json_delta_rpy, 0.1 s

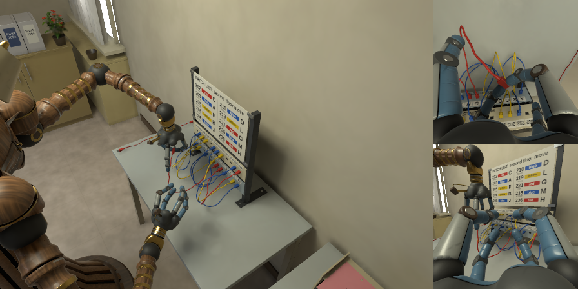R 596 -63 1024, 67 68 31, 66 -34 -67, 49, tips 0 -34 179, 35 0 179, 0 35 179, -35 0 179. L 676 224 996, 11 14 -98, -82 57 -1, 9, tips 0 14 161, 116 0 177, 0 -15 161, -120 0 176. Base. Camera 374 -921 2049, 33 68 -65, 91 -42 2

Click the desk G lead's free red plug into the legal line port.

{"right": {"position": {"x": 0.1, "y": -0.4, "z": -0.1}}, "left": {"position": {"x": 5.7, "y": -26.9, "z": 6.5}, "rotation": {"roll": 1.2, "pitch": -0.6, "yaw": -1.6}, "grip": 0.00}}
